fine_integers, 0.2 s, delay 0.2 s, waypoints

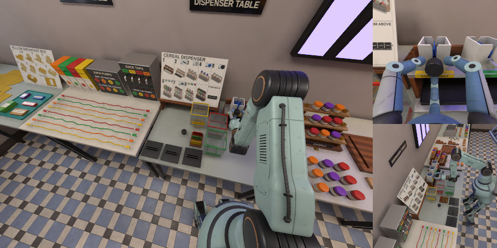R 534 -150 128, 95 -31 -8, -30 -81 -50, 41, tips 0 -30 146, 25 14 146, -24 13 146. Base. Camera 45 205 721, 58 -4 -81, -7 -100 0
53448,-14988,12806,-20205,8949,-20305,4144,0,-3017,14649,2546,1372,14580,-2385,1281,14643,0,0,0

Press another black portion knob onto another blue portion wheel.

51559,-14334,12848,-20206,8952,-20303,5689,0,-3730,14640,3189,1819,14625,-3165,1800,14644,-29,6,-4
